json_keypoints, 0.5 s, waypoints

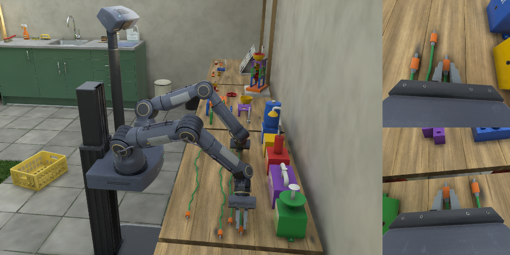R 584 -392 35, 0 -68 -74, -100 0 0, 16. L 583 313 24, 0 68 -73, 100 0 0, 16. Base. Camera 516 -1505 944, -11 91 -40, 99 12 0
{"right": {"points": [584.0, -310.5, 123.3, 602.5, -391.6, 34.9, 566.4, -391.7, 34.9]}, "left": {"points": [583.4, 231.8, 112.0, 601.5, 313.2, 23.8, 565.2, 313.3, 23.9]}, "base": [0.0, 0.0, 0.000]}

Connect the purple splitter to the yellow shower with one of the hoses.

{"right": {"points": [561.5, -199.4, 165.3, 608.8, -266.2, 77.0, 591.2, -275.8, 77.1]}, "left": {"points": [559.3, 249.7, 138.5, 606.8, 317.1, 50.8, 589.1, 326.5, 50.8]}}
